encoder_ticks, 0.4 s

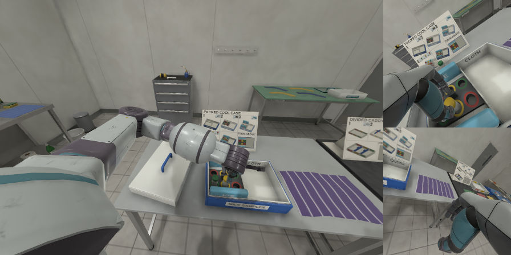R joints 85 102 -82 139 55 -52 51, 460 -424 232, 1 0 -100, 100 0 1, 60, tips 22 18 153, 30 98 155, 6 98 155. L joints 89 49 -93 125 39 -95 110, 594 169 122, -5 -3 -100, -84 -53 6, 37, tips 21 -28 154, 30 -86 154, 5 -86 155. Torso joints 525. Base. Head 39 34. Camera 150 56 699, 65 52 -56, 63 -78 0
3021,3204,1114,3630,2670,1462,2628,60,22,18,153,30,98,155,6,98,155,3056,2609,991,3466,2496,972,3296,37,21,-28,154,30,-86,154,5,-86,155,525,0,0,2048,2490,2432

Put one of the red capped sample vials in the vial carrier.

3020,3203,1113,3629,2670,1462,2629,60,22,18,153,30,99,155,6,99,154,3089,2681,1005,3428,2521,1034,3207,50,21,-22,154,30,-93,155,5,-93,155,526,0,0,2048,2490,2432
